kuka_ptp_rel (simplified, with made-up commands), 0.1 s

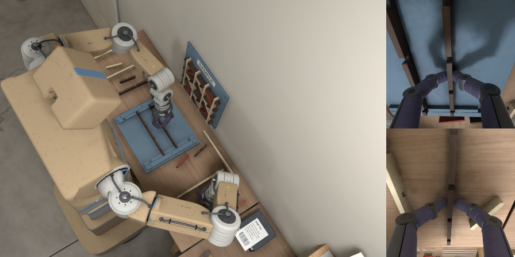R joints 91 52 -126 102 -61 1 -127, 293 -383 881, -17 1 -99, -8 -100 0, 15, tips 0 -16 146, 0 15 146. L joints 81 -3 -106 78 -62 -1 -10, 342 -6 896, -5 -18 -98, 100 -3 -5, 2, tips 0 9 145, 0 -10 146. Torso joints 600. Base. Camera -25 -498 2444, 28 25 -93, 83 -55 10

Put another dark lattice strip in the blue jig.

R: PTP_REL {A1 -0.06, A2 -0.03, A3 -0.01, A4 -0.08, A5 0.05, A6 0.00, A7 -0.05}
R: GRIP(5.2)
R: SET_thumb({thumb_x 0.0, thumb_y 1.0, thumb_z 0.0})
R: SET_index({index_x 0.0, index_y -1.0, index_z 0.0})
L: GRIP(0.0)
L: SET_thumb({thumb_x 0.0, thumb_y 9.0, thumb_z 4.5})
L: SET_index({index_x 0.0, index_y -13.0, index_z 6.5})
